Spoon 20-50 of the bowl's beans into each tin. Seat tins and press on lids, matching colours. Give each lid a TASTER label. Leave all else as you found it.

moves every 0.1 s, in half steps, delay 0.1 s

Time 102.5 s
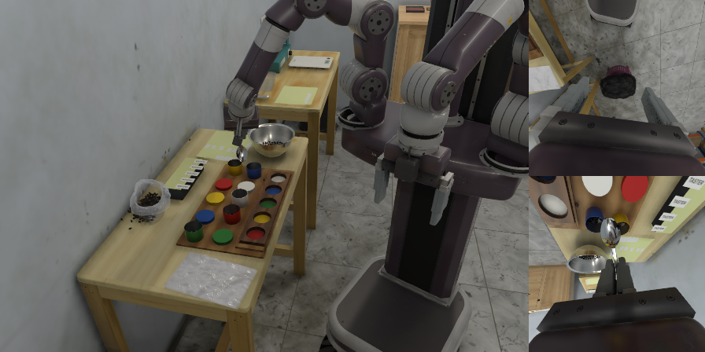C534 R477650539493582557400495494009e524548513 L560623408500600500578500437094e610533442

R521492563492536500500
R521492563492536500500
R521494561492536500500
R520494559494536500500
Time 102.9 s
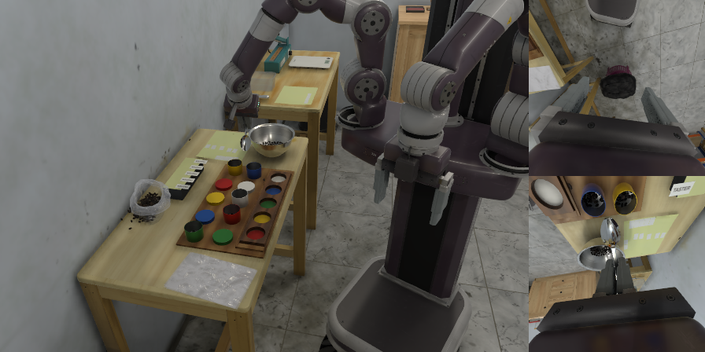C534 R481649552508586551403496522009e523548521 L560622408500600500578500437094e610533442

R522492558494536500500
R524492558492538500500
R527496554492536500500
R534498550492536502500
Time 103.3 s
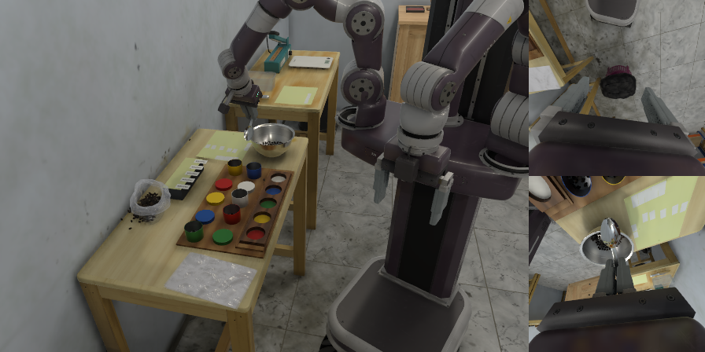C534 R486648565521589541413498549009e521548530 L559622408500600500578500437094e610533442

R544502547493536504500
R553506544493536504500
R558510539495534504500
R556512531495528504500
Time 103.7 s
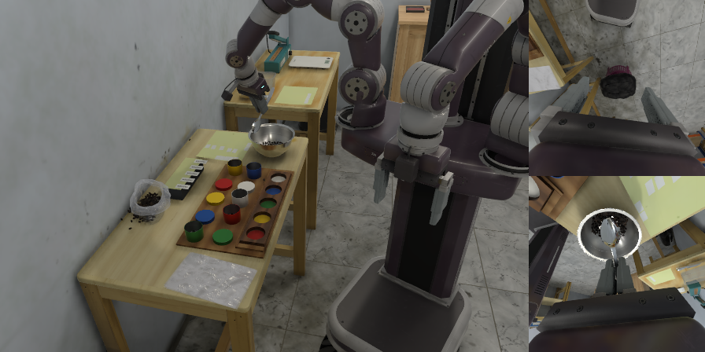C534 R496650576528592528429500571009e524548538 L560622408500600500578500437094e610533442

R536508516497516503500
hold
R504498499
R502498499
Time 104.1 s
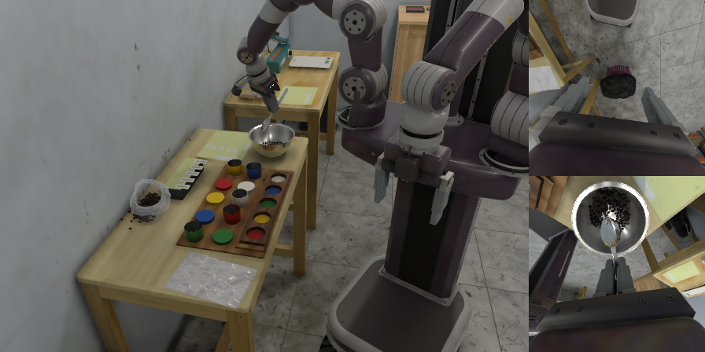C534 R502651579529593524437500578009e526548540 L560622408500600500578500437094e610533442

hold
hold
R510512518505500494500
R519528536509500489500
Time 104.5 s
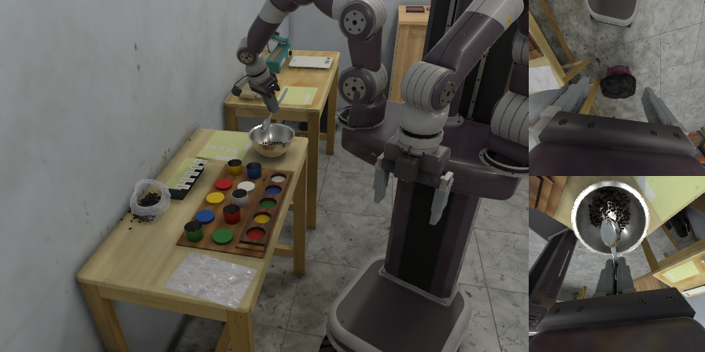C534 R502652580531592525437501578009e525549541 L560622408500600500578500437094e610533442

R525540547513500488500
R525546549514500485500
R514552533518500482500
R502556514517498480500
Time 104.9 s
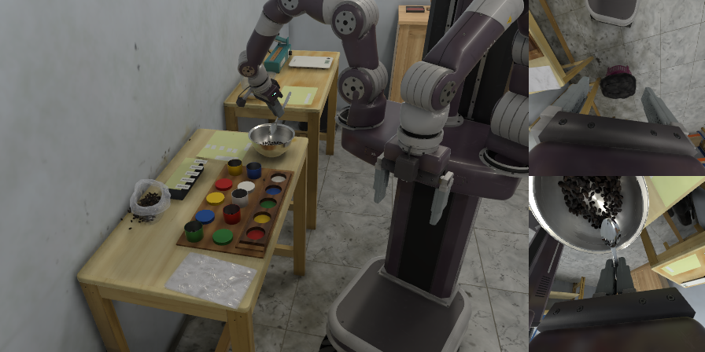C534 R507663590542585533438501578009e518559547 L560622408500600500578500437094e610533442

R496548499
R491538492501500502500
R488524489493500512500
R487514485488500516500
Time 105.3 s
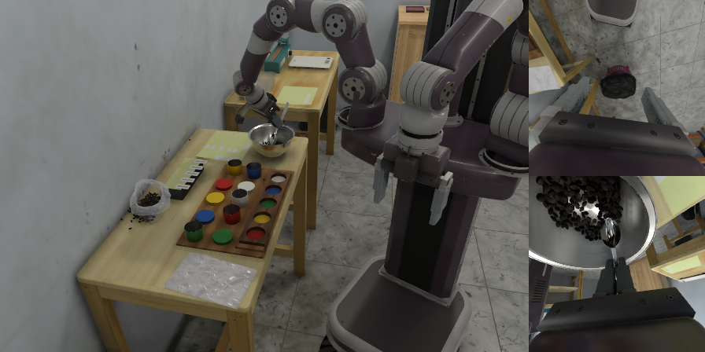C534 R505672589543584535437500578009e514566548 L559622408500600500578500437094e610533442

R488512483483500520500
R487512485479500525500
R491510486476500530500
R495508489475500533500
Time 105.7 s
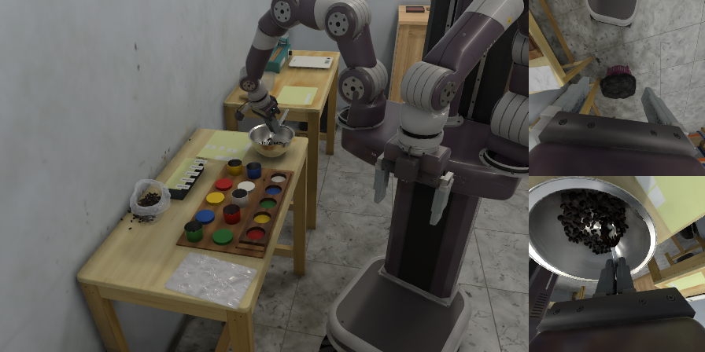C534 R502674585527594521437500578009e518562550 L559622408500600500578500437094e610533442

R496504489474500531500
R494498487476500530500
R494494487477500528500
R496492489480500525500
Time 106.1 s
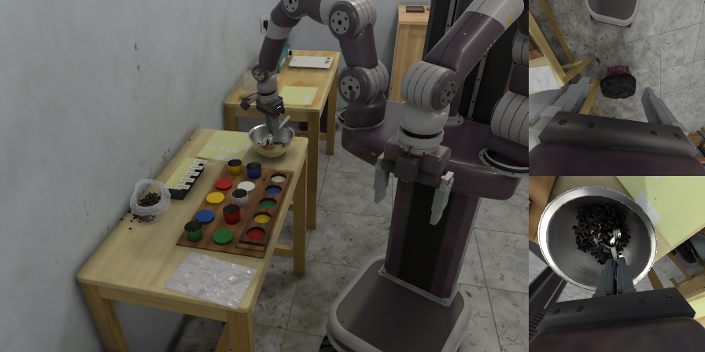C534 R500675583503600502437500578009e525558554 L560622408500600500578500437094e610533442

R498488492480500525500
R500486492479500525500
R498486494479500525500
R499486496479498525500
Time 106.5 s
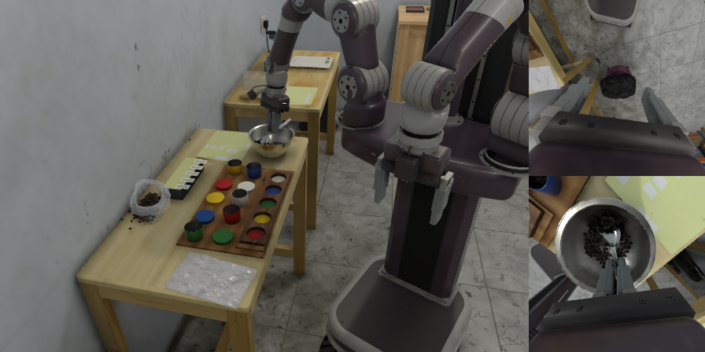C534 R500672582487598489437500578009e531557558 L560622408500600500578500437094e610533442

R502484501480498525500
R505480503484500522500
R507476504484500522500
R510474505482500524500
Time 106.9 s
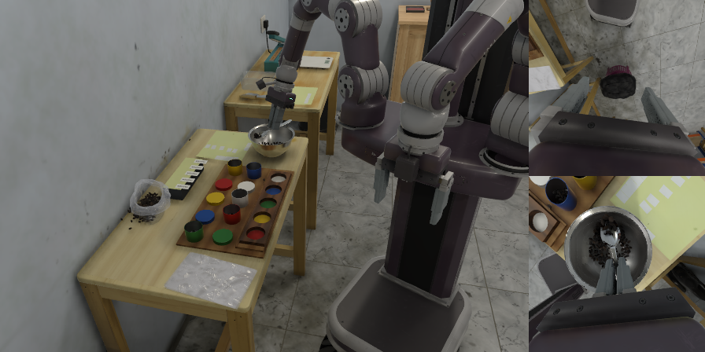C534 R501668582470592476437500578009e538558562 L560622408500600500578500437094e610533442

R510476505479500527500
R506480498479496525500
R493490469486484517500
R481496439496472507500
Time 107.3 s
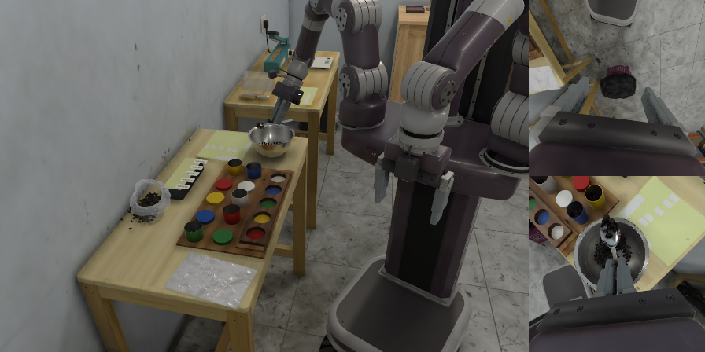C534 R501665579458581460431499572009e542561566 L560622408500600500578500437094e610533442

R475498418501466502500
R473500412504464499500
R471502411504462499500
R470500409504462499500
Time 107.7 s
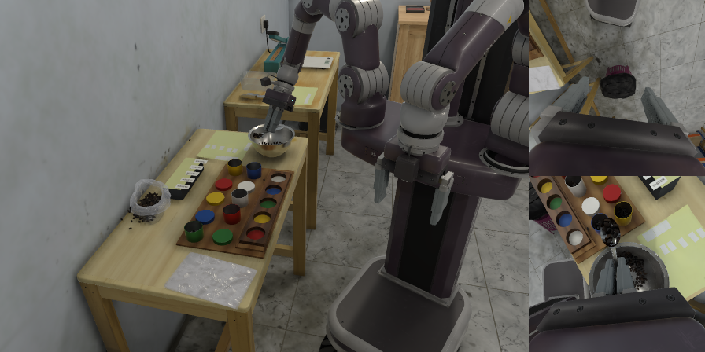C534 R495665562469583453416498554009e534559559 L560622408500600500578500437094e610533442

R467500407504462499500
R467500406504462499500
R468500403506462498500
R468500401506462498500
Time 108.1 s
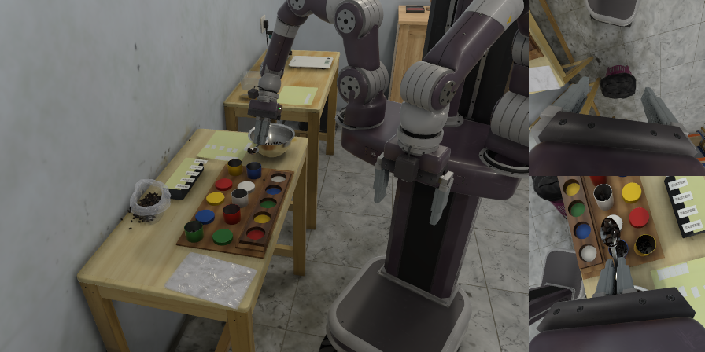C534 R487666539486585450403498524009e525557548 L560622408500600500578500437094e610533442

R467500399504462499500
R465500400504462499500
R465500398504462501500
R466500395504464501500
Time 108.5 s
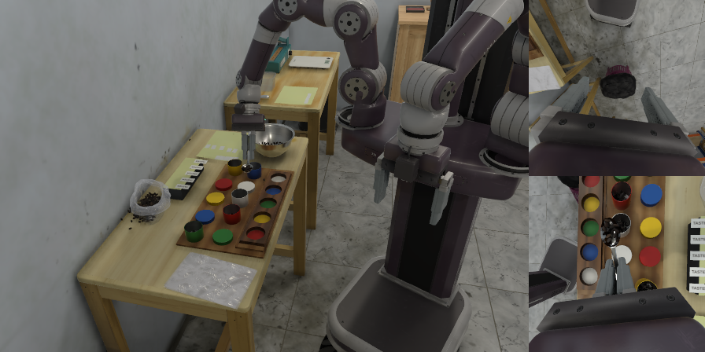C534 R480666520500587451400499498009e516557536 L559622408500600500578500437094e610533442

R468500397504466499500
R470498409502468499500
R483498445500480500500
R494498479
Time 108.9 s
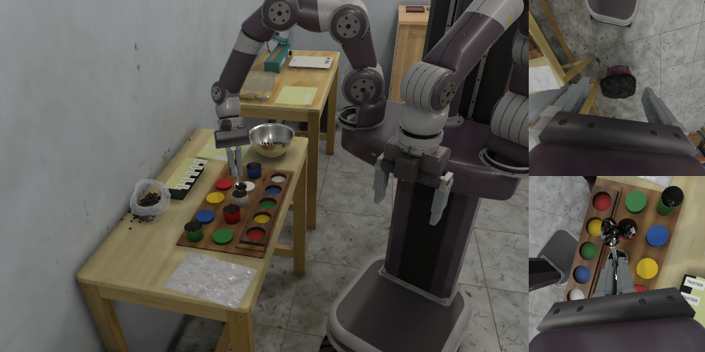C534 R474667502512588454403501476009e508560524 L559623408500600500578500437094e610533442

hold
hold
hold
hold
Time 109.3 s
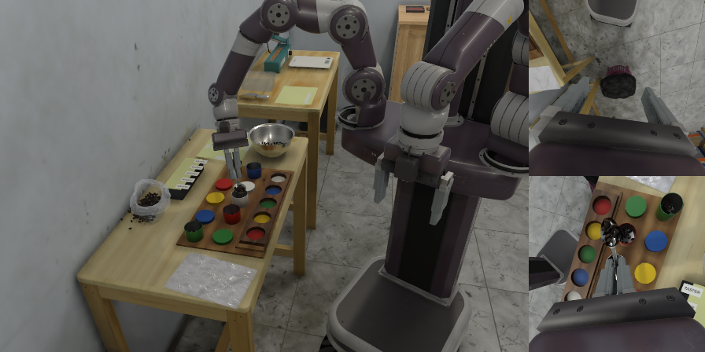C534 R474667501511588454403500477009e508560524 L559622408500600500578500437094e610533442

hold
R487504500516500504500
R474512497530500508500
R469514495534500508500
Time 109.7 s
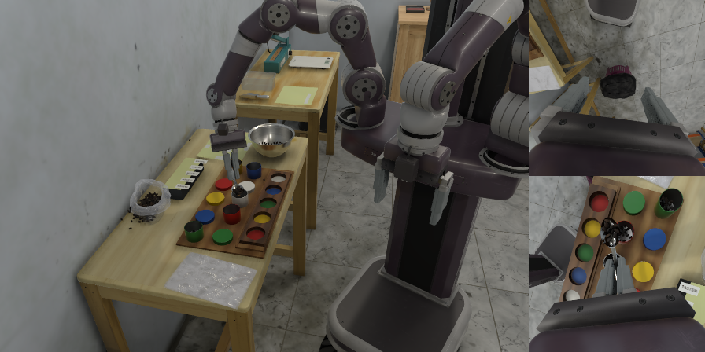C534 R471668501509593464403501476009e508559521 L559622408500600500578500437094e610533442

R474514496536500510500
R484510495536498510500
R494506494535494510500
R498502492533490511500
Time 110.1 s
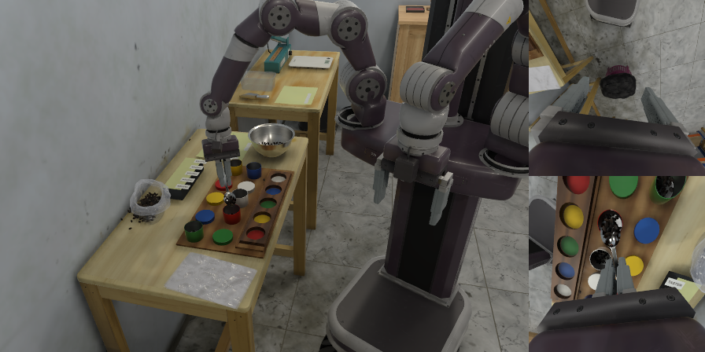C534 R466671500503599490403500474009e507558512 L559623408500600500578500437094e610533442

R497496490530486510500
R495492491530482510500
R495492491529480512500
R495488489527480513500
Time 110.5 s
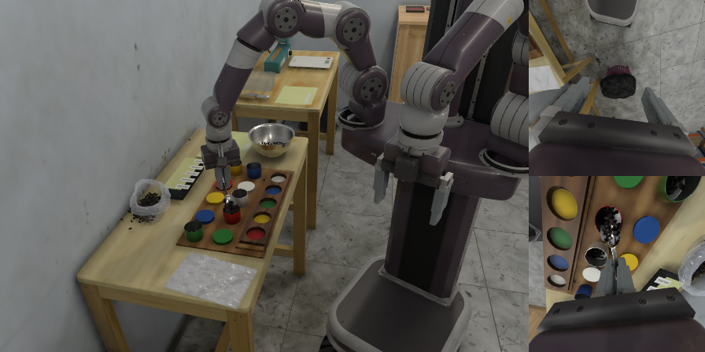C534 R465671498495599512407500462009e509558503 L559623408500600500578500437094e610533442

R495486489527480513500
R496486489527480515500
R498486488527480515500
R500484485526480517500
